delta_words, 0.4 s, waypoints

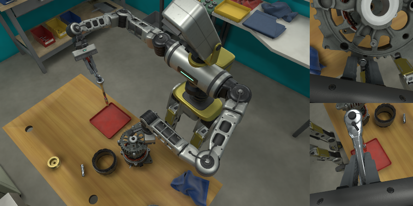R -308 798 762, 35 76 -54, -84 1 -53, 13. L -26 989 473, 0 100 1, -8 -1 100, 14. Base. Camera 1176, 0 82 58, 100 0 0

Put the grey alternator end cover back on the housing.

R up 2 tipaway 0 close 13 L left 1 down 42 tipnear 1 tipleft 2 close 14 B500500500
